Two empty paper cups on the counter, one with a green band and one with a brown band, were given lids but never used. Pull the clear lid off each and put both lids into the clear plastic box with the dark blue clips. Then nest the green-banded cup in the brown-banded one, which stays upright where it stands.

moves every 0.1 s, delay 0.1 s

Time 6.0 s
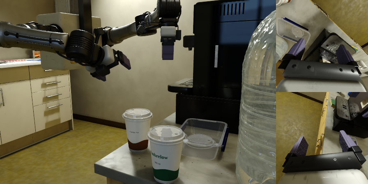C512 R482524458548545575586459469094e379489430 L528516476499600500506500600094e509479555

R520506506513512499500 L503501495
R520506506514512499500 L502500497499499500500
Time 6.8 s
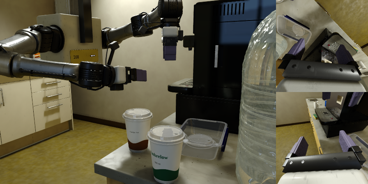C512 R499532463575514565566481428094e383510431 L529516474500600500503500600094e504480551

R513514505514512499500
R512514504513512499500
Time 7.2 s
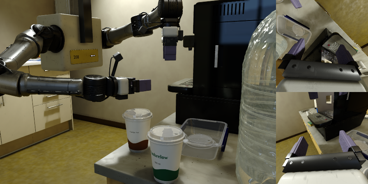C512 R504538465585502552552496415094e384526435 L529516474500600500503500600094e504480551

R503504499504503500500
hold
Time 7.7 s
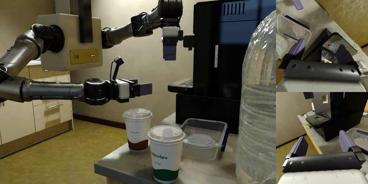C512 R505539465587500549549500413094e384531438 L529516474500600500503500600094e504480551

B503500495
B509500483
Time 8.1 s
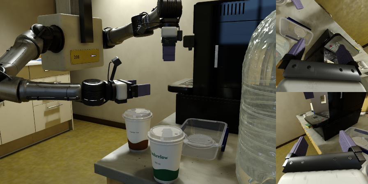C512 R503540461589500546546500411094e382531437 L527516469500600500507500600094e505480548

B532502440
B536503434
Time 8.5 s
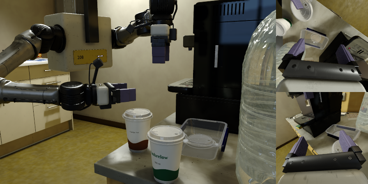C512 R492539438596500529529500404094e370531437 L518516442500600500525500597094e509480526

B529507444
B522507456
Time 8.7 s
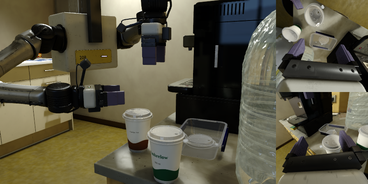C512 R486539428598500520520500402094e363531439 L512516429500600500534500594094e511480513

B514505471
B506502487
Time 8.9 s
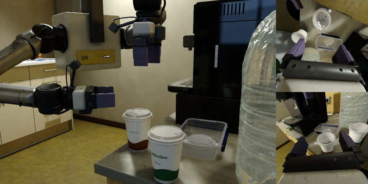C512 R482539424599500515515500401094e359531441 L508516423500600500539500592094e512480505

hold
hold
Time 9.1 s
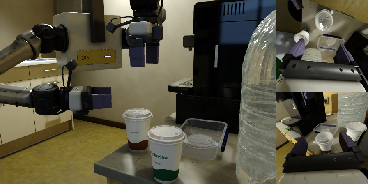C512 R481539422599500513513500401094e358531442 L506516421500600500541500591094e512480502

hold
hold
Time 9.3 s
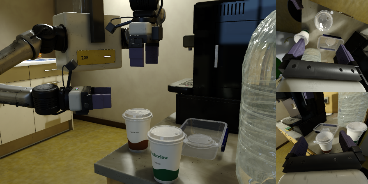C512 R480539422599500513513500401094e358531442 L506516421500600500541500591094e512480502

hold
hold
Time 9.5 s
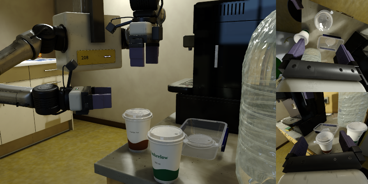C512 R480539422599500513513500401094e358531442 L506516421500600500541500591094e512480502

hold
R500502500 L500502500
R500507500e500507500 L500507500e500507500
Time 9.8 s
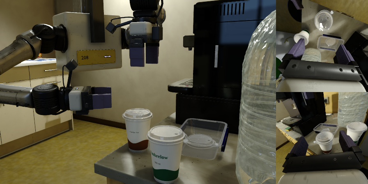C512 R480539422599500513513500401094e358531442 L506516421500600500541500591094e512480502

R500514500e500515500 L500514500e500515500
R500521501e500521500 L500521501e501521500
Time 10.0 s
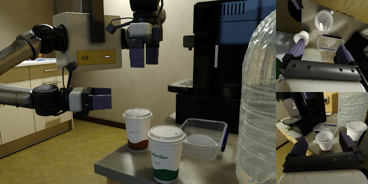C512 R480541422599500513513500401094e358532442 L506517421500600500541500591094e512481502

R500526501e501524501 L500526501e502524500
R500525500e501524501 L500525500e502523500
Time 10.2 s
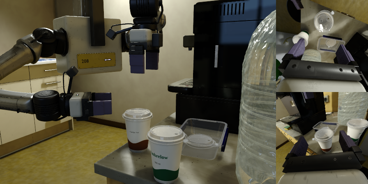C512 R480545422599500513513500401094e358537442 L506522421500600500541500591094e512486502

R500520499e500521500 L500521500e500520500
R500520499e500520500 L500520499e499520500
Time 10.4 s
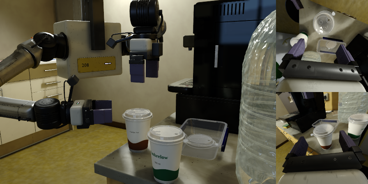C512 R480551422599500513513500401094e358542443 L506528421500600500541500591094e513491502

R500520500e500520500 L500519500e500520500
R500520501e500520500 L500519500e500520500
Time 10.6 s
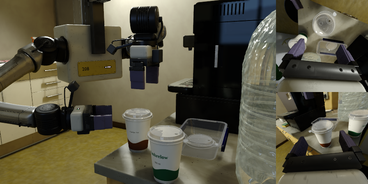C512 R480554422599500513513500401094e358547443 L506531421500600500541500591094e512496502

R500520501e500519500 L500520500e500520500
R500516500e500516499 L500516500e499517500
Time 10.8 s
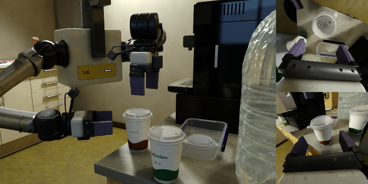C512 R480560422599500513513500401094e358551443 L506537421500600500541500591094e513500502

R500509499e499512498 L500509500e498512500
hold
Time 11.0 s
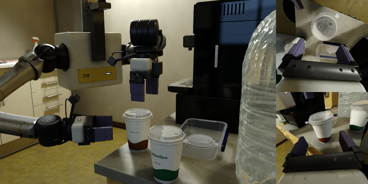C512 R480563422599500513513500401094e358555443 L506540421500600500541500591094e512504502

hold
R500500500
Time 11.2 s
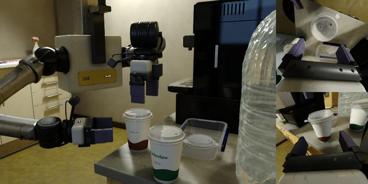C512 R480564422599500513513500401094e358556442 L506541421500600500541500591094e512505502

hold
hold
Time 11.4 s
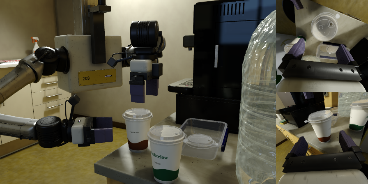C512 R480564422599500513513500401094e358556442 L506541421500600500541500591094e512505502

R503501500 L500503500
R508501501 L501506500
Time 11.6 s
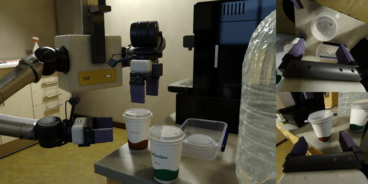C512 R481564422599500513513500401094e358556442 L506541421500600500541500591094e512505502

R517501502e515508497 L502508500
R526501503e523513497 L502508500
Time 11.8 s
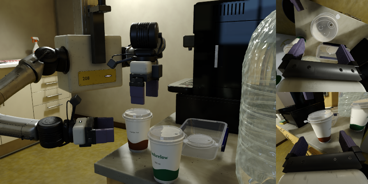C512 R482564422599500513513500401094e359556442 L506542421500600500541500591094e512506502

R529501503e526514497 L502509500
R528501502e525511497 L502510500
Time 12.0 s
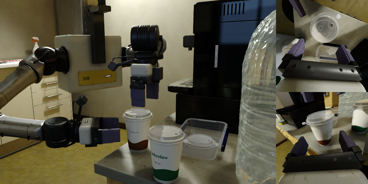C512 R487565423599500513513500401094e364559441 L506544421500600500541500591094e513507502

R525501502e523509497 L501510500
R523501502500500500492e522508498 L500509500
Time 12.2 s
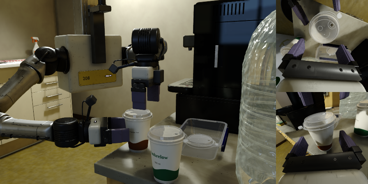C512 R494565424599500513513500401094e369562441 L507546421500600500541500591094e514508502

R519501503e518507499 L501509500
R515500502e514505499 L502509500
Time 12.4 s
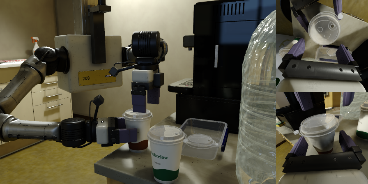C512 R499565424599500513513500401094e374564440 L507548421500600500541500591094e515509502

R509500501e509503499 L501510500
R503500500 L500509500
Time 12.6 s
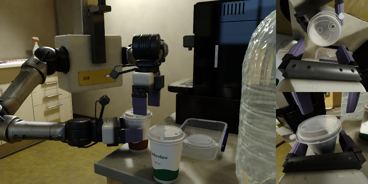C512 R502565425599500513513500401094e378565440 L507550421500600500541500591094e515510503

R500500500500500500492 L500509500
L500509500
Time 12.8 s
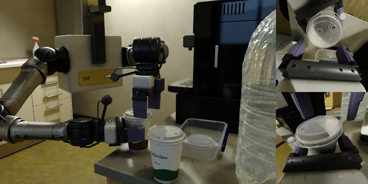C512 R503565425599500513513500401086e378565440 L507552421500600500541500591094e515511503

R500500500500500500492 L500508500
L499508500
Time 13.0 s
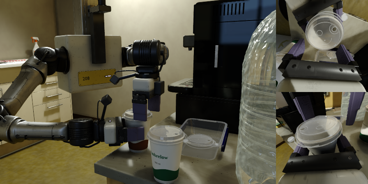C512 R503565425599500513513500401078e378565440 L507554421500600500541500591094e516512503

R500500500 L497507501
R500500500500500500492 L494506503
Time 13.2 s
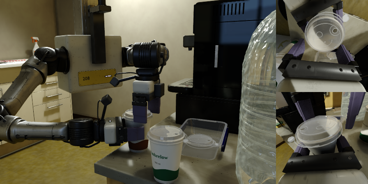C512 R503565425599500513513500401074e378565440 L507556421500600500541500591094e516513503

L492503504
L490501505
